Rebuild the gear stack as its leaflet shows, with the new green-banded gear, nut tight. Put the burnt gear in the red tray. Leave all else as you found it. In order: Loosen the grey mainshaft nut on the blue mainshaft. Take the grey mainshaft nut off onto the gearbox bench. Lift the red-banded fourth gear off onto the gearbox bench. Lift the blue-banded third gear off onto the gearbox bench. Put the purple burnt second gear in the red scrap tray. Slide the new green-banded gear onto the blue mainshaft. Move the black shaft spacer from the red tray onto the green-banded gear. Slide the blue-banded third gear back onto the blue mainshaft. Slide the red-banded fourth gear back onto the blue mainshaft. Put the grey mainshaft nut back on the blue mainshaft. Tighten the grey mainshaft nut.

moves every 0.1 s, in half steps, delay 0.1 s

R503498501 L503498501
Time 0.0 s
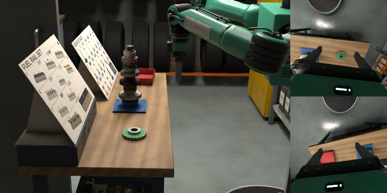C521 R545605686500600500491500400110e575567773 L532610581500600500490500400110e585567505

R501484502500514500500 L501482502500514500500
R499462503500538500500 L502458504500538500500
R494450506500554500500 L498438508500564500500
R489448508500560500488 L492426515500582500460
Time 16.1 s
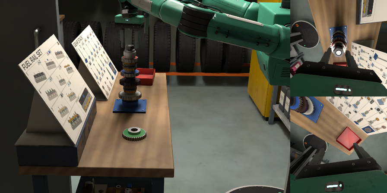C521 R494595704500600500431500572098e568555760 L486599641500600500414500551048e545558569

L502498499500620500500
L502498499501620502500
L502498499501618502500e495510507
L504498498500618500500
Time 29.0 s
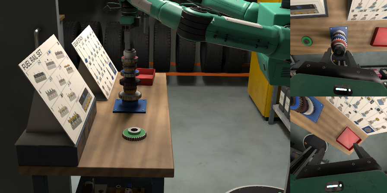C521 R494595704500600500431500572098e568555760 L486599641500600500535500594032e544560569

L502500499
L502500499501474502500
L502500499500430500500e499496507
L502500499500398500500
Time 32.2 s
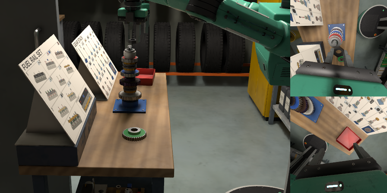C521 R494595704500600500431500572098e568555760 L492592632500600500593500463031e553543557

L547536427499576498500e520530419
R500496482 L541554440499576498500e514542432
R495492453 L533570451499576498500e510548442
R493486422 L528584458499576498500e507550453
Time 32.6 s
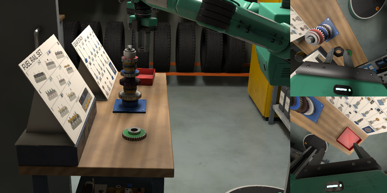C521 R494594702500600500431500572098e567554756 L501601618500600500559500419031e557551540

R490480401 L523594463500574500500e504554461
R489478390 L522598468500574500500e503556467
R488480388 L521598471500574500500e505554468
R488482388 L520596474500572500500e503552476
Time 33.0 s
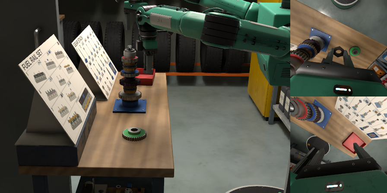C521 R491591680500600500431500572098e560552738 L506621610500600500507500400031e559562532

R489484390 L520596474500570500500e507552474
R489492390 L518598475500564500500e505552479
R490506392 L515598481500552500500e501550488
R490518401 L511590487500534500500e499542494
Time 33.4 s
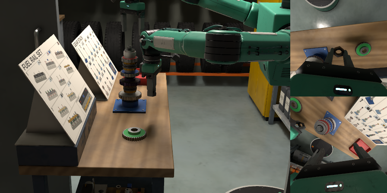C521 R488588656500600501431500572098e557551715 L509643604500600500460500409031e560573527

R491524419 L506574494498518501500e495532503
R495520448498500501500 L504548500498508501500
hold
R504498500 L502500504
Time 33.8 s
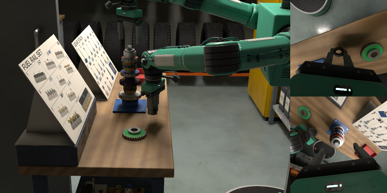C521 R486593641500600500431500572098e557554701 L510657603500600500448500415031e560577527

hold
L503498501
hold
hold
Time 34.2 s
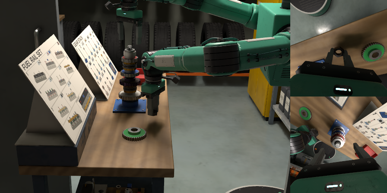C521 R486593641500600500431500572098e557554701 L510657603500600500448500414031e560577527

hold
hold
hold
hold
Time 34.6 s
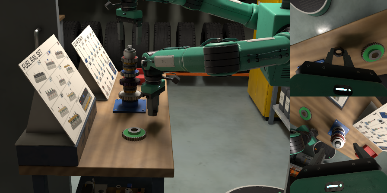C521 R486593641500600500431500572098e556554702 L510657603500600500448500414031e560577527

R503498505 L502498504
hold
L502496504
R505500504 L502496504
hold
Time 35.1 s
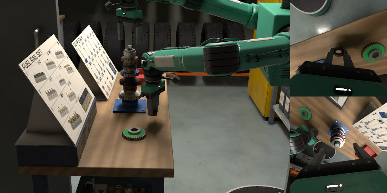C521 R486593641500600500431500572098e556554702 L510657603500600500448500414031e560577528

R504502503 L501502502
R504518500 L501518502
R504540498 L501536502
R504558498 L501540502
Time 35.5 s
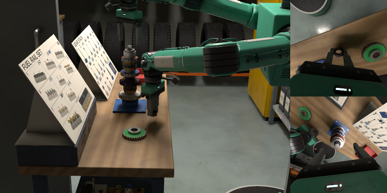C521 R486595641500600500431500572098e556555703 L510658603500600500448500414031e559578528

R504566495 L501532502501500502500
R505558497 L502518504
R504544500 L504506503500500500518
R504526503
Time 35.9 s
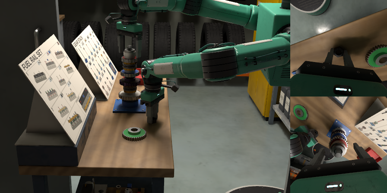C521 R487609640500600500431500572098e554562705 L510665604500600500448500415031e559582529

R501512502500500500460 L503502501
R503500501500500500460
R504500503500500500460 L503492501
R504498503500500500460 L504476503501502502500
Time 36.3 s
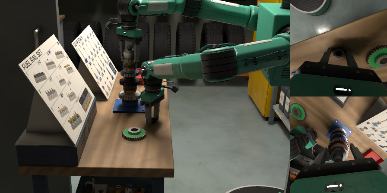C521 R486612640500600500431500572065e554563705 L510666603500600500448500415049e559582529

R504498503500500500490 L504460503501506502540e502478499
R504498503500500500490 L503452505500514504540
R504498503500500500490 L503450510499526507540
R504494503 L506448515502546512523
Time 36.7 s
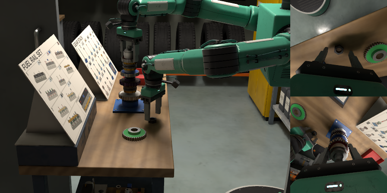C521 R486612640500600500431500572066e554563705 L510658604498600500442499419090e560577527

R504488503 L508448519502560517500
R504466503 L509450522499568519500
R504440503e509466482 L510452524495570521500e507478496
R505414504e512456476 L508454523493570522500e506476499
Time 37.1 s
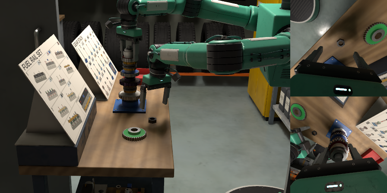C521 R486608640501600500431500572066e555560704 L511648608487599504413490452104e562573525

R505400509 L506456524492568523500e504480498
R504420534 L502458526490568524500e503482501
R506448562 L502458529486568525500
R507482589 L500460530484568525500
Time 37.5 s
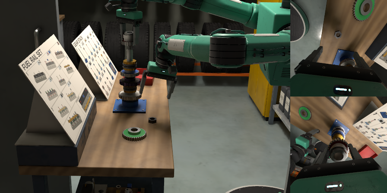C521 R486591644500600501431500572066e557552707 L512639612473596508404473501104e563568524

R506502601 L499458532482568525500
R506528596 L496458531480564526500
R508548584 L495458530477564526500e494476514
R507568569500500500500 L495460530476564527500e495470516
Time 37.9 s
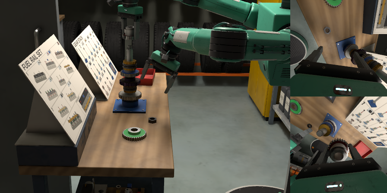C521 R487595664500600500431500572066e557554727 L510630619460591511423460550104e563564526

R505578556 L494460531474562527500
R506586545 L493462533472560528500
R505588540 L489462535470560529500
R505590538 L487462534469558530500
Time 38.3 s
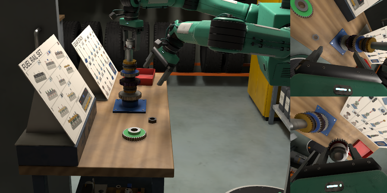C521 R487613675500600500431500572066e557564739 L508622626448584515464462585104e562558529

R505590536 L483464536464556530500e488470529
R505590536 L476466540462556531500e487464539
R504590534 L466472543464552530500
R504592529 L451486540470540525500
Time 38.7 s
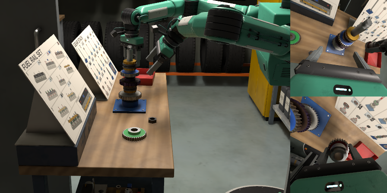C521 R487631682500600500431500572066e558571744 L504616632438577518504481598104e560553534

R505592522 L441502534478528518500
R503578514 L445510525488516511500
R503556505 L458512515
R504526500 L480506506
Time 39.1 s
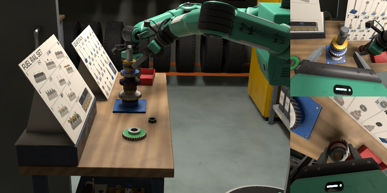C521 R487653687501600500431501572066e558583747 L491616640432571520528500596104e555552543

R504504498501500502500
hold
hold
R503494501
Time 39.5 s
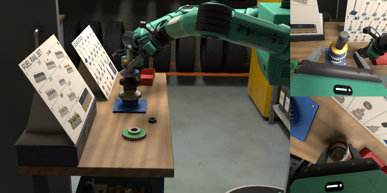C521 R488655687500600500431500572066e558583747 L490617641432571520528500596104e555552544

hold
hold
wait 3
R502494499 L504498498
hold
